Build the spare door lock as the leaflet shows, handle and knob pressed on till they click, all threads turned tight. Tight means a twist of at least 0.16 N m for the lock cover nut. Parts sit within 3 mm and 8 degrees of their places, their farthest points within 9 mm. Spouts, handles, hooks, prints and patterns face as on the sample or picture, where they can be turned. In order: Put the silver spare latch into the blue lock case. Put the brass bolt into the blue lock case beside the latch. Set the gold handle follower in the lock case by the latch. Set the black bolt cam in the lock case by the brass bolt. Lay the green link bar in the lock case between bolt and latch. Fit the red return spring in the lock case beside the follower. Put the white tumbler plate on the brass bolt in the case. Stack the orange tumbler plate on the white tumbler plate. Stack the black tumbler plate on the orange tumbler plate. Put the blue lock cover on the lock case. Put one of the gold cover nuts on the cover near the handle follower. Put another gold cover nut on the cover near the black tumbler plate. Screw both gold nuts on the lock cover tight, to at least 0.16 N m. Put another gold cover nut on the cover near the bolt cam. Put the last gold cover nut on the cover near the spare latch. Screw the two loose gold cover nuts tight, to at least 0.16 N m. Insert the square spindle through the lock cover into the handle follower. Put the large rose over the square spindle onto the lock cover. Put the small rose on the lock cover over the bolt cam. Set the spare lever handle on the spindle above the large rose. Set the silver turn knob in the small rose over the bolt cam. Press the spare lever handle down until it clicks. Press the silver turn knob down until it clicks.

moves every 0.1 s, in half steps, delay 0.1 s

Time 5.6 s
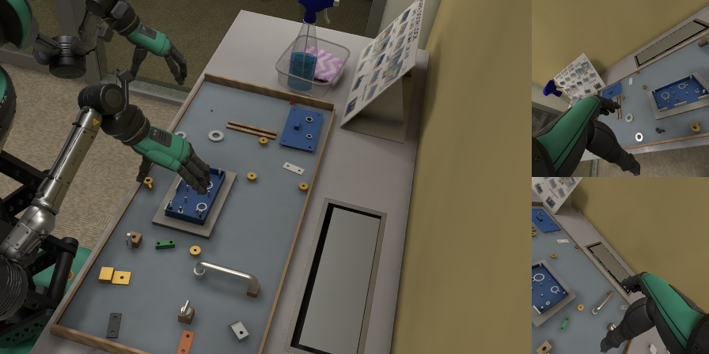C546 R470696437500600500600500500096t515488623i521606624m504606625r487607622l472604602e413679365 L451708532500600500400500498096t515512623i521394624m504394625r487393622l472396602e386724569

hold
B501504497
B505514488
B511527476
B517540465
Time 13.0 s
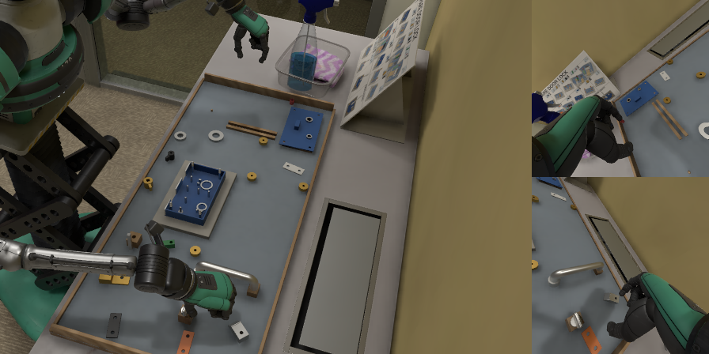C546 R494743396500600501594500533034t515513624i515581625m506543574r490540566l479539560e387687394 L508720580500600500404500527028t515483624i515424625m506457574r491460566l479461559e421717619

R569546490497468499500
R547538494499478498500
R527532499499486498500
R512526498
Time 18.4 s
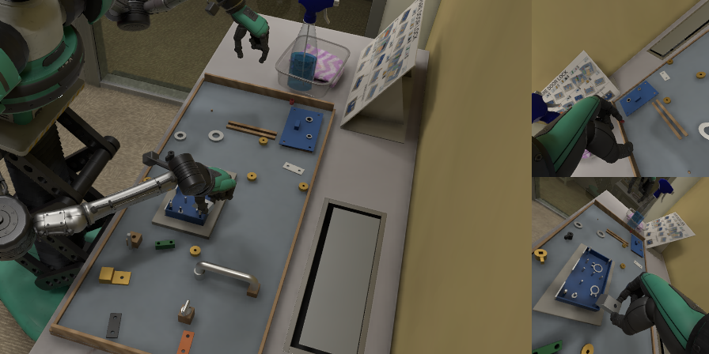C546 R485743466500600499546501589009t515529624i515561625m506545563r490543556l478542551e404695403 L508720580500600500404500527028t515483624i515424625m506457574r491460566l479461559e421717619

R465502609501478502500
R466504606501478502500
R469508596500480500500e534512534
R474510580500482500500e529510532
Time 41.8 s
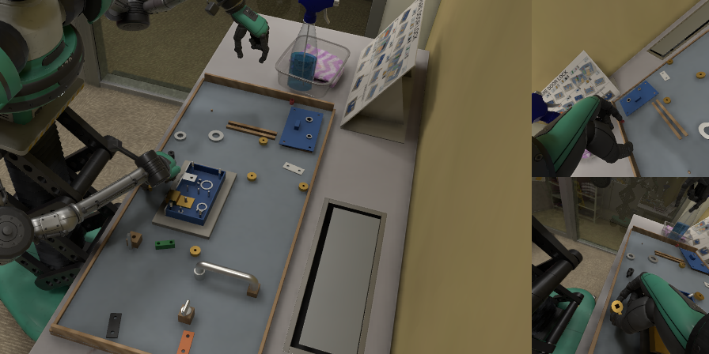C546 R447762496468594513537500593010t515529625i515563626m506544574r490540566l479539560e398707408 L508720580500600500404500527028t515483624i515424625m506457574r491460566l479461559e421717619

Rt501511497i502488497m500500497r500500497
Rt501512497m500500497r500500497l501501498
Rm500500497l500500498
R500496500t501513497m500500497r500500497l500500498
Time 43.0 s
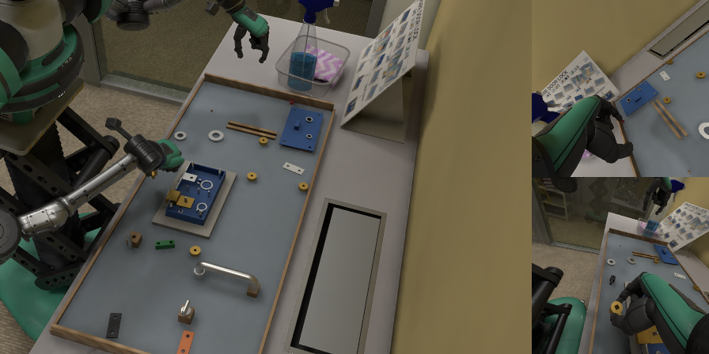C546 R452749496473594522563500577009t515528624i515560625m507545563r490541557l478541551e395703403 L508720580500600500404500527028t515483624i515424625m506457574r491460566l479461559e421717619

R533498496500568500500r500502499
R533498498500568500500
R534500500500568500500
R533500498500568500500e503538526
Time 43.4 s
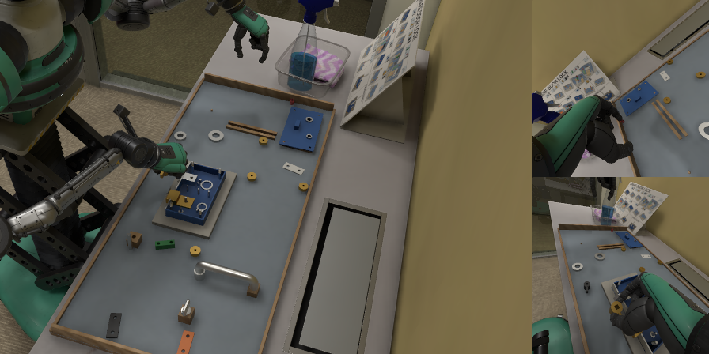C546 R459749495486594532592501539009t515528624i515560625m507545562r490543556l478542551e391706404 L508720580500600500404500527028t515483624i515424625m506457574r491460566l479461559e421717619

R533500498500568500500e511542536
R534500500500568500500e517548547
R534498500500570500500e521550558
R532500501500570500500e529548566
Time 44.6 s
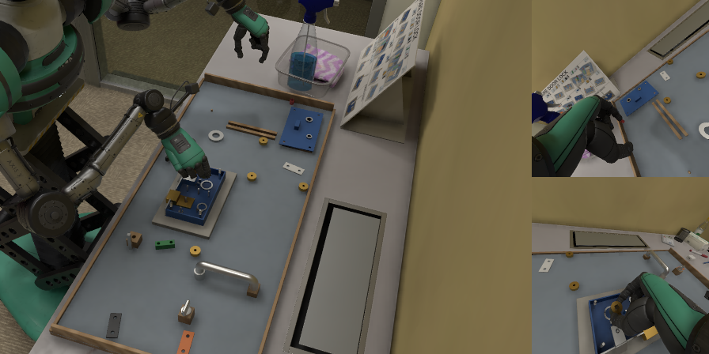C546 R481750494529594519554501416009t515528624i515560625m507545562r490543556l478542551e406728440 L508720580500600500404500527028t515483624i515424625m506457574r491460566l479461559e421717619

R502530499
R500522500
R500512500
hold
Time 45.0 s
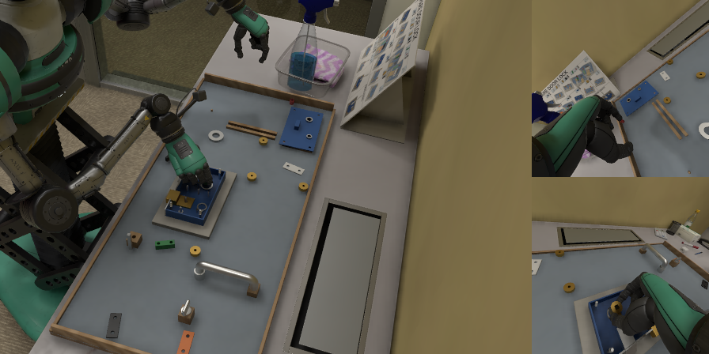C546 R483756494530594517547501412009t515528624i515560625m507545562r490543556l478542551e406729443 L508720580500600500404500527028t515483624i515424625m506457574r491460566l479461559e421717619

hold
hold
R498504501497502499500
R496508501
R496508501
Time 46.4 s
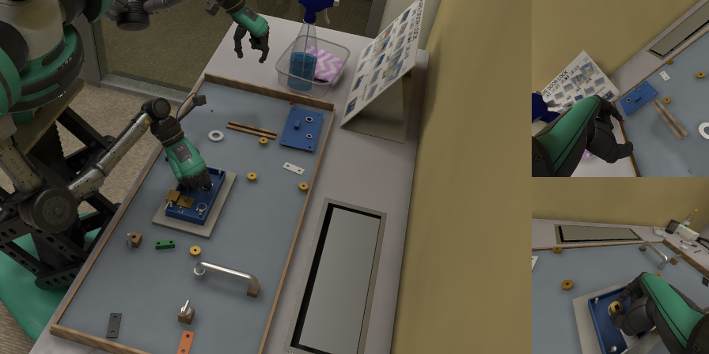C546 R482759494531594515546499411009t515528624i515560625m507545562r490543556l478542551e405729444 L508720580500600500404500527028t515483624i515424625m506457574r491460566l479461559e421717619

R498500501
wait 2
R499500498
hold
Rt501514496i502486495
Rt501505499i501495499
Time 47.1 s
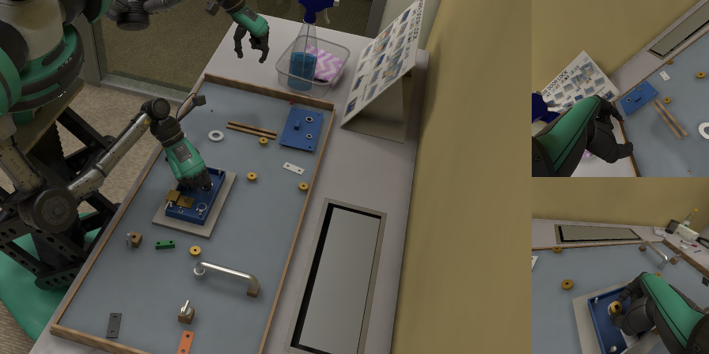C546 R482759494531594515546499411009t516528624i515560625m507545562r490543556l478542551e405729444 L508720580500600500404500527028t515483624i515424625m506457574r491460566l479461559e421717619

Rt500499500i500501500
Rt500499500i500501500
Rt500498500i500501500
Rt500498500i500502500
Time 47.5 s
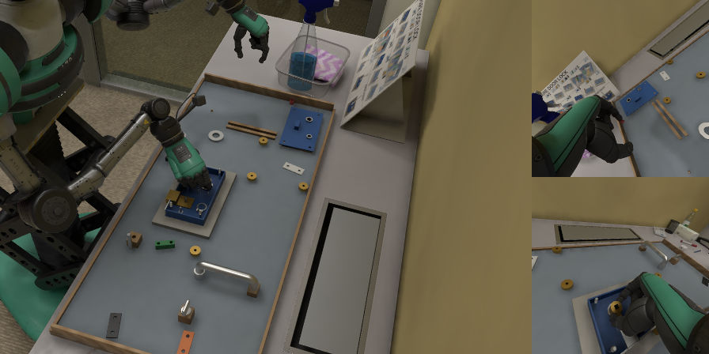C546 R482759494531594515546499411012t516527624i515562626m507545562r490543556l478542551e405729444 L508720580500600500404500527028t515483624i515424625m506457574r491460566l479461559e421717619

Rt499496500i499506500m500500502r500499501l500499501
Rr500499502l500500503
Ri500504500m500499507r500498506l500499504
Rt500501500m500499504r500499504l501497504
Rt500502500m500499507r500497504l501498504
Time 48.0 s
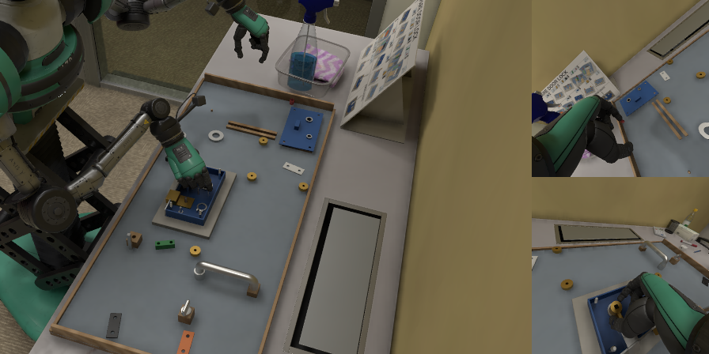C546 R482759494531594515546499411019t515523624i515569626m507544566r490542559l478541554e405729444 L508720580500600500404500527028t515483624i515424625m506457574r491460566l479461559e421717619

Rm500500505r500498503l501499504
R500496500m500500505r500499503
R500484500
R500472500r500500502
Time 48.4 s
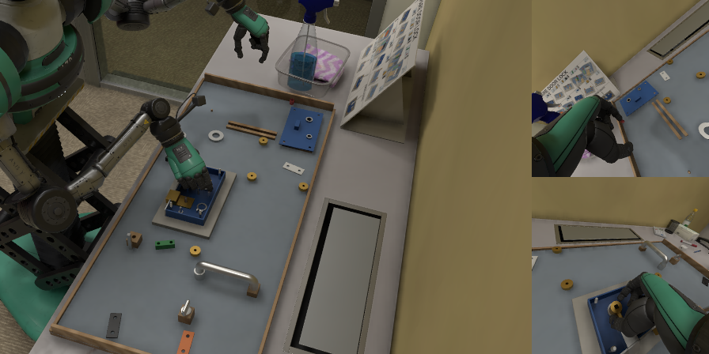C546 R482759494531594515546499411017t515524624i515569626m507543572r490539563l479539558e405729444 L508720580500600500404500527028t515483624i515424625m506457574r491460566l479461559e421717619

R500470500r500501501
R498476501r500501501
R500486500
R500494500
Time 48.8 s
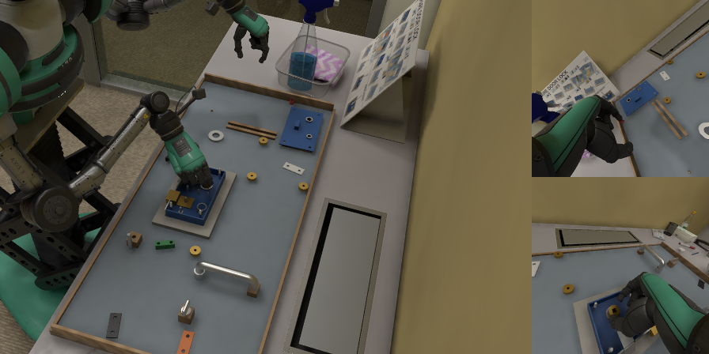C546 R482753494531594515546499411017t515525624i515569626m507543574r490540565l479539559e406729444 L508720580500600500404500527028t515483624i515424625m506457574r491460566l479461559e421717619

hold
hold
R498488490499492503500 L490504489500510500500t500505500i500494500
R495476476497482503500 L478512474502522499500t500508500i500492500
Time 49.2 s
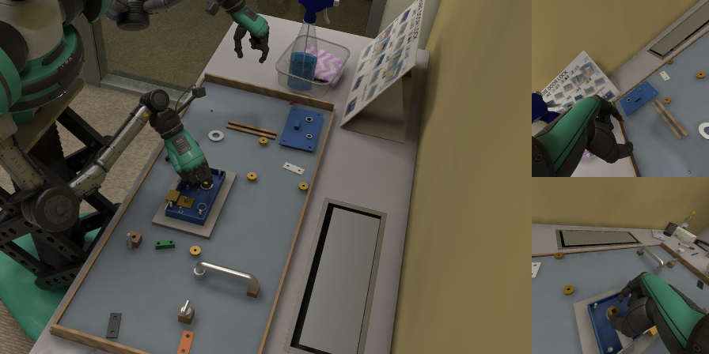C546 R482753494531594516546500411017t515525624i515569626m507543574r490540566l479539559e406729444 L508720580500600500404500528028t515483624i515423625m506457574r491460566l479461559e421717619

R491468448495464508500e489478423 L459524453504542499500i500493500
R485468425493448511500e473464391 L442532436506558498500
R483470408490438512500e455452376 L433536427505566496500
R481474407489434510500e443440380 L431538423505568496500
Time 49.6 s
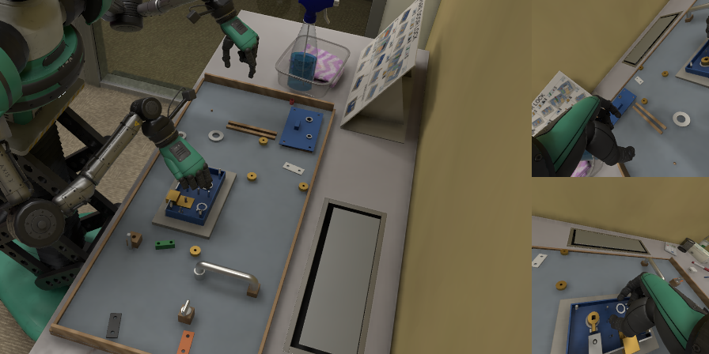C546 R480747485522596518566499425017t515525624i515569626m507543574r490540566l479539559e403724430 L501725571502600503415500552039t515490624i515416625m506457574r491460566l479461559e417719619

R481480407486432509500 L432540425503570497500
R481482409486432507500 L432540425502570495500
R481482409485432506500 L430540426501570496500
R480484409485434506500 L430540426501570496500
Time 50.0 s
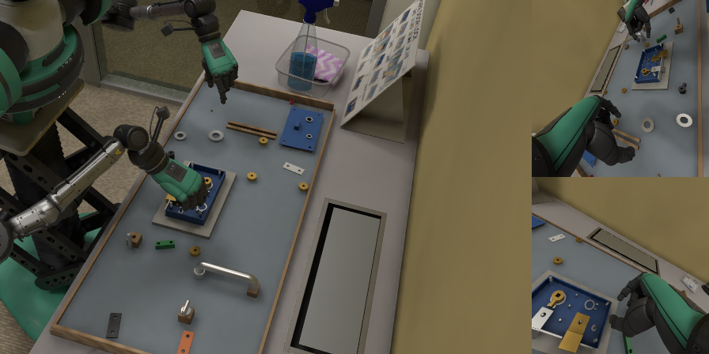C546 R475742463505599515595499470017t515525624i515569626m507543574r490540566l479539559e390711407 L485734553508600504456500590040t515491624i515415625m506457574r491460566l479461559e412719620

R480488409484436504500 L432538425500570494500
R481490413485438499500 L433540427500570494500e516504490
R484496427489446498500 L433542429498568494500e522510484
R486504443490458497500 L436542430498566494500e526514478
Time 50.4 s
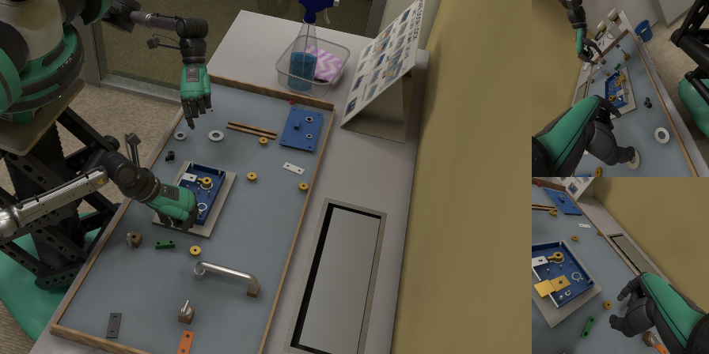C546 R470739445500600504599500516017t515525624i515569626m507543574r490540566l479539559e377693394 L471743537514599500506500600040t515491624i515415625m506457574r491460566l479461559e413719619

R489514466493472498500 L441540438498560494500e527516475
R495516481496486499500 L453534447499550496500e522516473
L468532465497534499500
R499504498 L482526479497520499500
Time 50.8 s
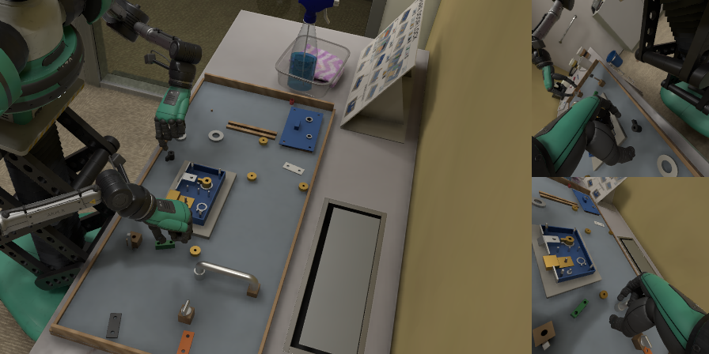C546 R469742438500600500594500533017t515525624i515569626m507543574r490540566l479539559e371687392 L460751524516598493544499590040t515491624i515415625m506457574r491460566l479461559e418722614

L490526491498510501500
L497522497
L500514500500500500500
hold
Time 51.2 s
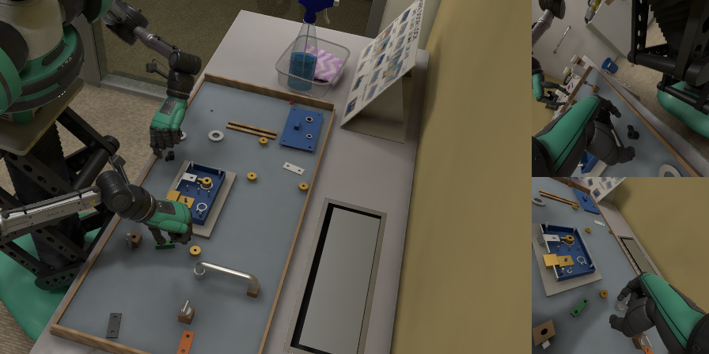C546 R469742438500600500595500533017t515525624i515569626m507543574r490540566l479539559e371687392 L458756522515598491550500586040t515491624i515415625m506457574r491460566l479461559e418723613

hold
hold
L500506500500502500500t500493500i500505500
L502516499500504500500
L502522499500504500500i500505500
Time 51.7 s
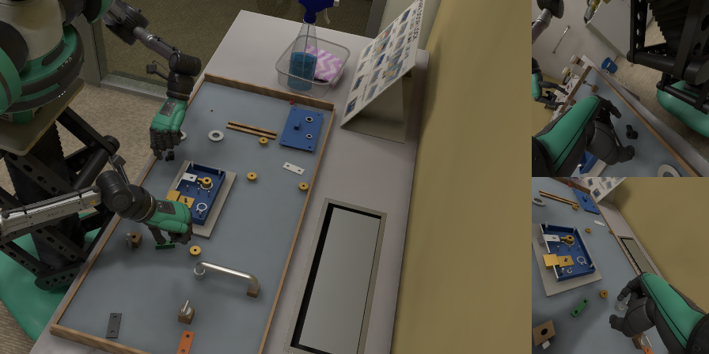C546 R469742438500600500595500533017t515525624i515569626m507543574r490540566l479539559e371687392 L458757522516598491551500586035t515487624i515418625m506457574r491460566l479461559e418723613

L500524500t500496500i500505500
L500520500500502500500i500505500
L500514500t500497500i500505500
L500506500t500496500i500505500
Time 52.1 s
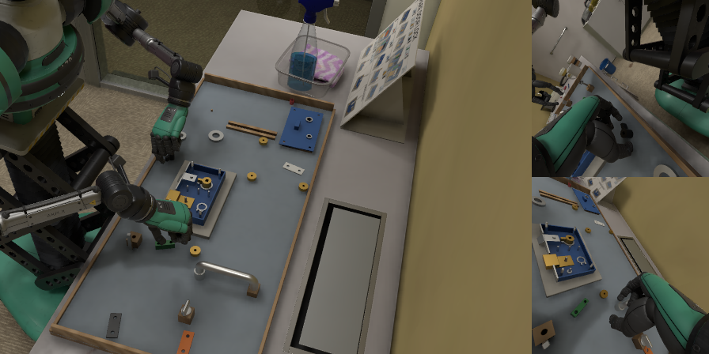C546 R469742438500600500595500533017t515525624i515569626m507543574r490540566l479539559e371687392 L458762522515598491553500585027t515482624i515424625m506457574r491460566l479461559e418724612

Lt500496500i500505500
Lt500496500i500505500
Lt500496500i500505500
Lt500496500i500505500
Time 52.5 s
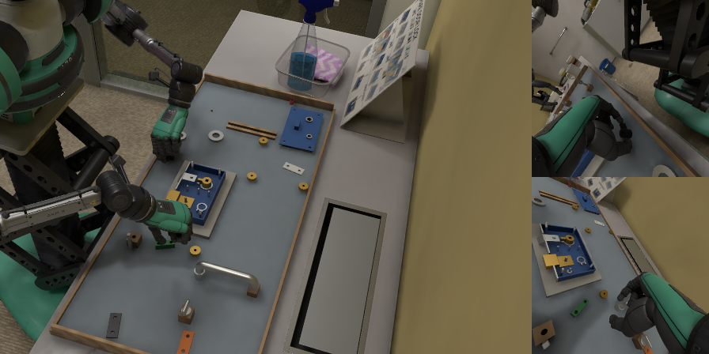C546 R469742438500600500595500533017t515525624i515569626m507543574r490540566l479539559e371687392 L458762522515598491553500585020t515478625i515430625m506457574r491460566l479461559e418724612

Lt500495500i500505500
Lt500495500i500505500
Lt500497499i500503499
Lt500492498i501508498m500500498r500499499l500500499
Lt501487496i502513496m500500497r500500497l500500497
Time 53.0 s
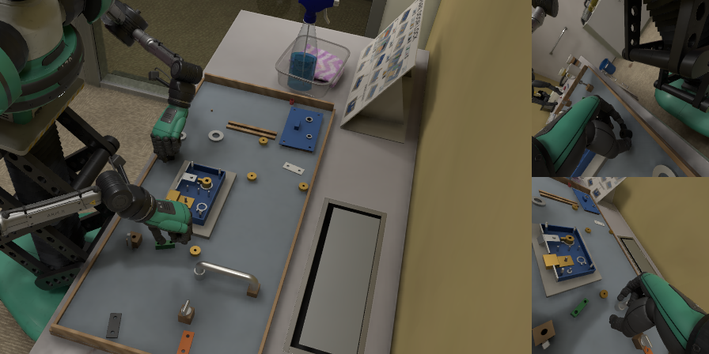C546 R469742438500600500595500533017t515525624i515569626m507543574r490540566l479539559e371687392 L458762522515598491553500585015t515475625i515433626m506457574r491460566l479461559e418724612

Lt501486496i502514496m500500497l501500497
Lt501485497i502515496m500500497r499500497
L500496500t501486497m500500497r499500497l501499498
L500484500m500500497r500500497l500500498
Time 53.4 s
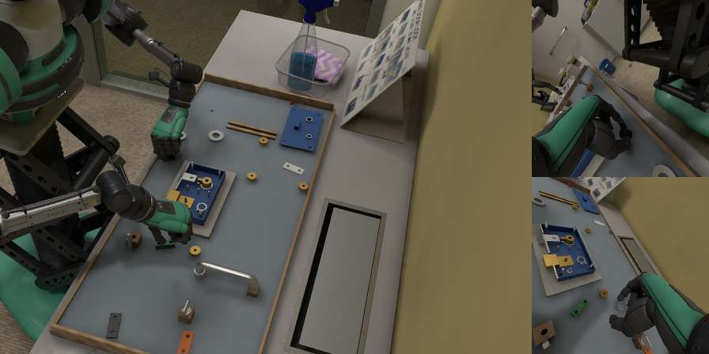C546 R469742438500600500595500533017t515525624i515569626m507543574r490540566l479539559e371687392 L458762522515598491553500585013t515474624i516434625m506456571r490460563l479461557e418724612

L502466495m500500497r500500497l500500498
L514448476500494500500t501485496m500500497r500499497l500500498
L526438450500488500500
L539448426500484500500m500500497r500499498l500499498
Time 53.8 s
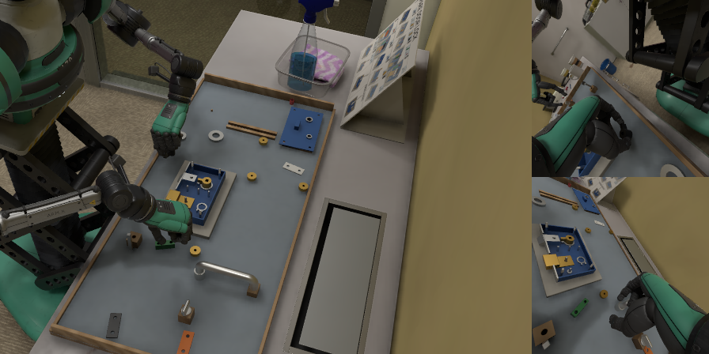C546 R469742438500600500595500533017t515525624i515569626m507543574r490540566l479539559e371687392 L458758521515598491552500585014t515474624i516434626m506456567r490460559l479461554e420724610

L548466410500482500500e555528407
L552482402500480500500
L551492400500480500500t502486496m500499498r500499499l500499499
L551500400500480500500
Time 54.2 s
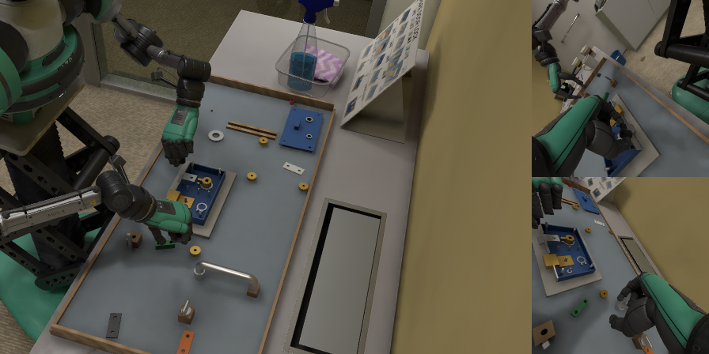C546 R469742438500600500595500533017t515525624i515569626m507543574r490540566l479539559e371687392 L468748503516598493540500592013t515474624i516434626m506456564r490459557l478460552e432729593

L550504403498480501500
L544508416497482499500r499499499
L535514432499486498500
L524524455499490498500
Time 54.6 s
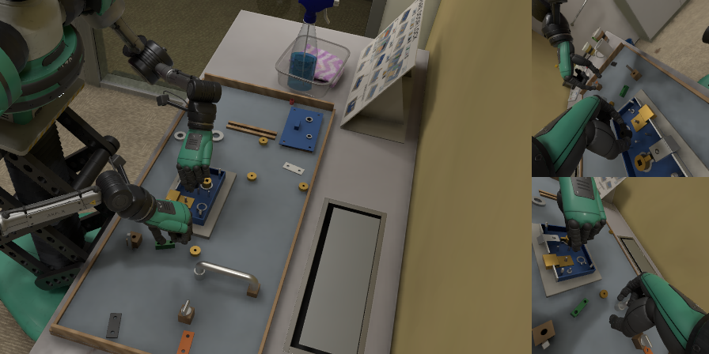C546 R469742438500600499595500533017t515525624i515569626m507543574r490540566l479539559e371687392 L478749483516599496527500596014t515474624i516434626m506455562r490458556l478459551e440729575

L513530476497494499500
L506530493
L500524500
L499514503
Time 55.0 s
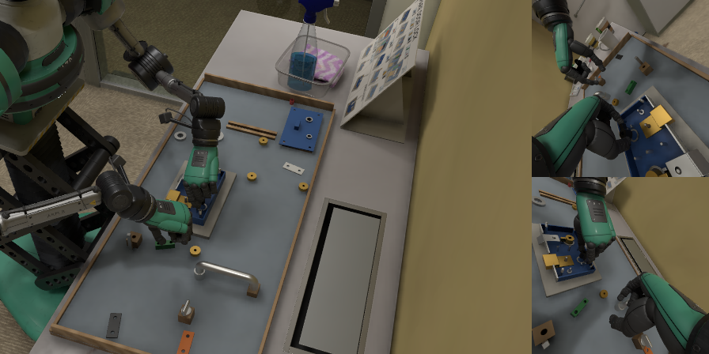C546 R469742438500600500595500533017t515525624i515569626m507543574r490540566l479539559e371687392 L482754477516599496523500597014t515474624i516434626m506455562r490458556l478459551e440729570

hold
L500500500
hold
L500500500
L500504500501498502500
L500508500499498504500
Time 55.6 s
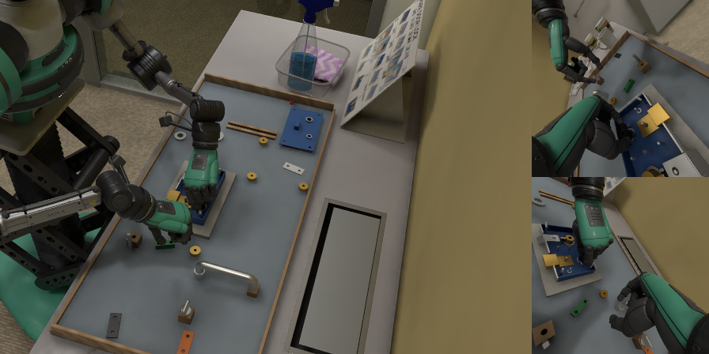C546 R469742438500600500595500533017t515525624i515569626m507543574r490540566l479539559e371687392 L482756477517598496523501597014t515474624i516434626m506455562r490458556l478459551e440730570

L502508499499498503500
L502504499
L501502497
L501504497
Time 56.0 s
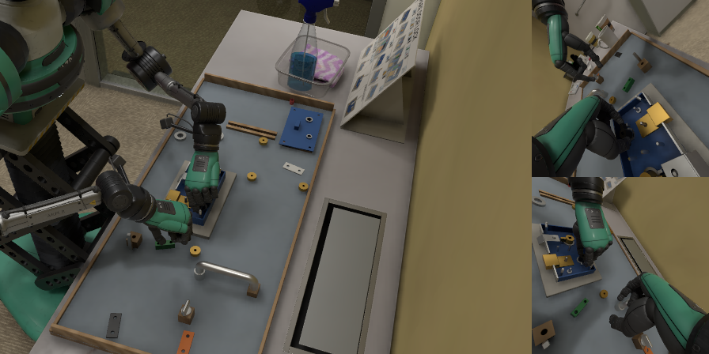C546 R469742438500600500595500533017t515525624i515569626m507543574r490540566l479539559e371687392 L482757477515599496521501598014t515474624i516434626m506455562r490458556l478459551e439730570

L500504500
L499504503
hold
hold
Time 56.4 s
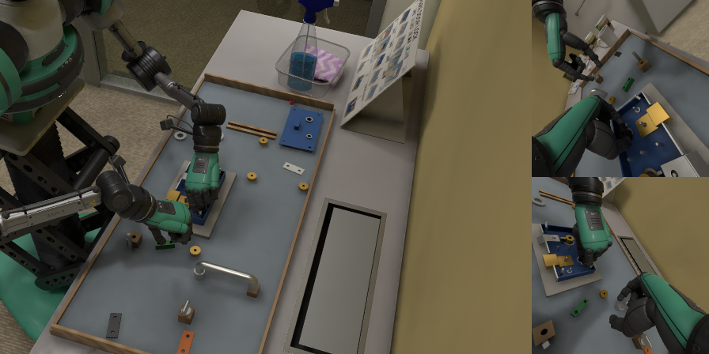C546 R469742438500600500595500533017t515525624i515569626m507543574r490540566l479539559e371687392 L482758476515599496521501598014t516474624i516434626m506455562r490458556l478459551e439730570

Lt501489498i501511497
Lt500496499i500504499
Lt500501500i500499500
Lt500501500i500499500
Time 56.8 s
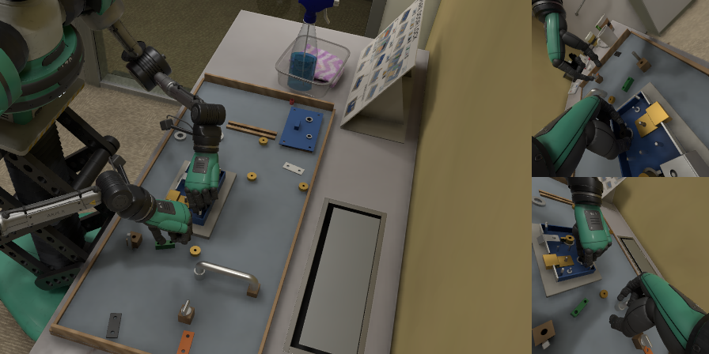C546 R469742438500600500595500533017t515525624i515569626m507543574r490540566l479539559e371687392 L482758477515599495521501598014t515474624i516434626m506455562r490458556l478459551e439730570

Lt500502500i500498500
Lt500502500i500498500
Lt500504500i500496500
Lt500502500m500501503r500501502l500500502
Lm500501507r501503503l500501504
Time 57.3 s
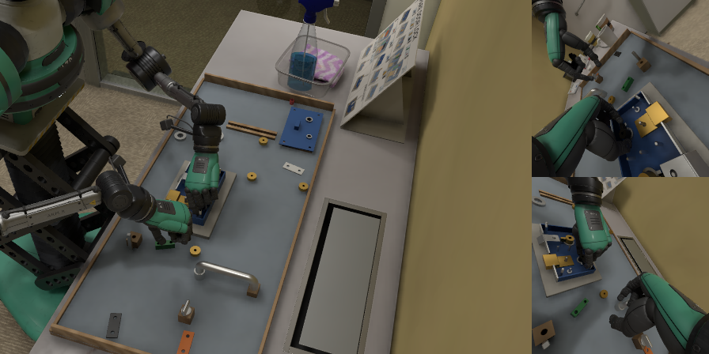C546 R469742438500600500595500533017t515525624i515569626m507543574r490540566l479539559e371687392 L482758477515599495521501598021t515478624i515429626m506455563r490458556l478459551e439730570

Lm500502507r500502506l500501503
Lm500500506
Ll501500502
L500496500r500500502
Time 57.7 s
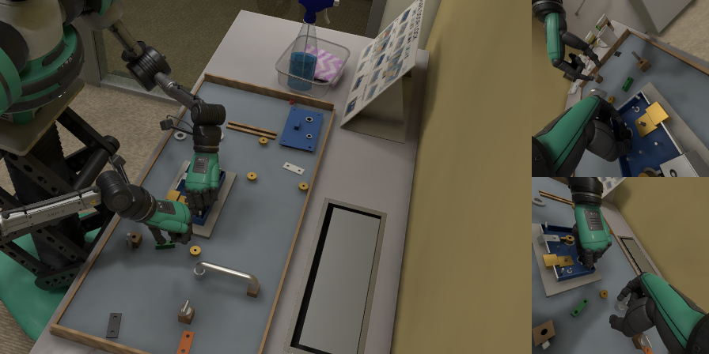C546 R469742438500600500595500533017t515525624i515569626m507543574r490540566l479539559e371687392 L482758477515599495521501598021t515479624i515428626m506457571r490460562l478460555e439730570

L500484500
L500472500l500500501
L500468500m500500501r500500501l500501502
L500474500
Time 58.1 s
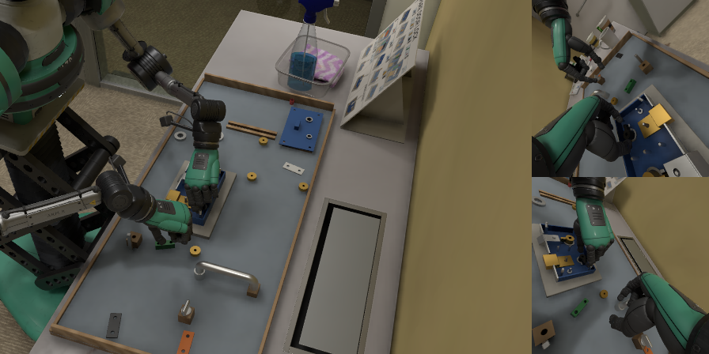C546 R469742438500600500595500533017t515525624i515569626m507543574r490540566l479539559e371687392 L482755477515599495521501598021t515479624i516428626m506456572r490460563l478460556e440730570

Lm500500502r500500502l501501502
L500494500
hold
hold
